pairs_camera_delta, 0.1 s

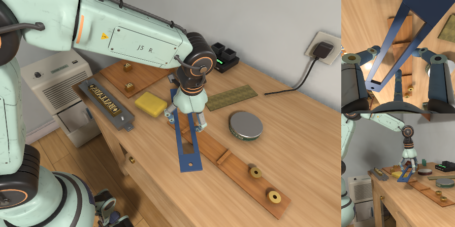R 57 18 621, 2 57 82, 99 -10 5, 71, tips 0 -51 146, 34 21 146, -34 21 146. Base. Camera 1577, 0 -63 -78

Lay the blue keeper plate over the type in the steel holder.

position x=-57 y=-27 z=+15 rotation rx=-1.0 ry=-4.0 rz=-5.1 grip=-15 thumb thumb_x=+0 thumb_y=+23 thumb_z=-4 index index_x=-17 index_y=-18 index_z=-7 middle middle_x=+17 middle_y=-16 middle_z=-6 | base forward=+0 left=+0 turn_left=+0.0
